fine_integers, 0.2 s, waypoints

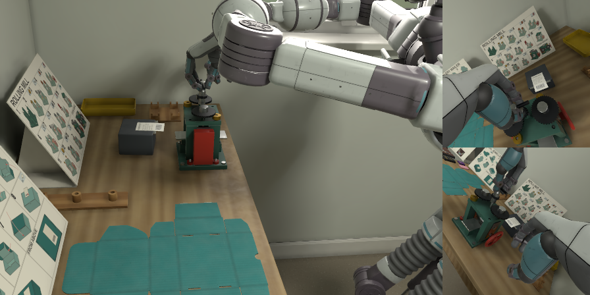R 649 -423 197, 11 9 -99, 76 63 14, 37, tips 21 29 153, 33 87 154, 9 86 154. L 690 -208 248, -3 1 -100, -93 -36 2, 4, tips 21 -44 153, 34 -66 154, 8 -70 154. Base. Camera 503 1159 758, 8 -88 -47, -99 -11 5
64868,-42304,19721,13075,27858,2014,3739,2102,2872,15287,3350,8665,15430,875,8636,15400,69021,-20782,24781,25875,-17738,-500,393,2121,-4372,15252,3388,-6630,15430,842,-6980,15426,0,0,0

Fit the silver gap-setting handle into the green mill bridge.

64872,-42304,19700,13076,27860,2012,3742,2104,2884,15288,3372,8693,15400,877,8630,15404,69020,-20781,23581,25876,-17742,-506,0,2544,-7393,13986,3020,-5128,14761,742,-5489,14648,0,4,2
